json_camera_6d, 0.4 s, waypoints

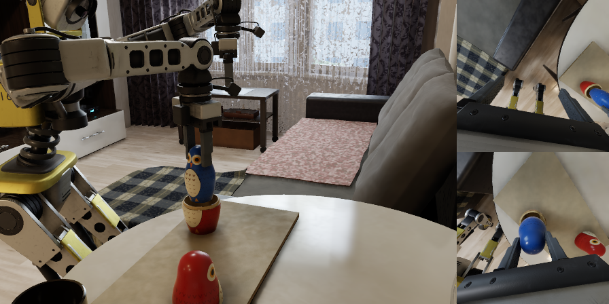R -62 10 864, 3 95 32, 61 23 -76, 48. L 3 -187 1137, 3 95 31, -1 32 -95, 110. Base. Camera 458, -3 -95 -31
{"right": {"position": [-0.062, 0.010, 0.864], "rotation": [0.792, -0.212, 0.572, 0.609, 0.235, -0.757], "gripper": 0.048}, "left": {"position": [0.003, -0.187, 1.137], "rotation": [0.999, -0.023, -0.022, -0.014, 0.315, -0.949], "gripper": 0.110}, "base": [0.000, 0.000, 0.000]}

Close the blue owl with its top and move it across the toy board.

{"right": {"position": [-0.060, 0.062, 0.882], "rotation": [0.792, -0.212, 0.572, 0.609, 0.234, -0.757], "gripper": 0.038}, "left": {"position": [0.003, -0.187, 1.137], "rotation": [1.000, -0.022, -0.022, -0.014, 0.315, -0.949], "gripper": 0.110}, "base": [0.000, 0.000, 0.000]}
